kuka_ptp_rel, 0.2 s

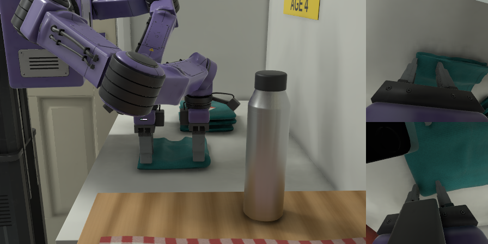R joints 59 52 99 119 -82 -103 -74, 403 -162 38, 0 0 -100, 12 99 0, 44. L joints 98 -18 63 95 -64 -71 122, 272 -152 36, 0 0 -100, 11 99 0, 48. Torso joints 768. Base. Camera 252 -1130 425, 11 95 -30, 99 -12 0

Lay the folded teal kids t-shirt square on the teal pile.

R: PTP_REL {A1 -0.39, A2 -0.19, A3 -0.23, A4 -0.40, A5 -0.76, A6 0.57, A7 -0.34}
L: PTP_REL {A1 -0.36, A2 -0.10, A3 -0.51, A4 -0.25, A5 -0.42, A6 0.45, A7 -0.20}
